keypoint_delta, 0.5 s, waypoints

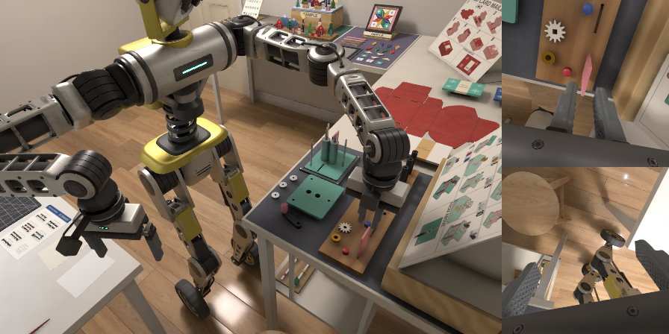R -284 519 371, 0 100 0, -99 0 12, 110. L 220 575 467, 0 100 0, 80 0 -59, 20. Base. Camera 715, -5 65 76, 100 8 0

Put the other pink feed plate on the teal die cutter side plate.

R500500500 L501516499501500498502500499 B500500500
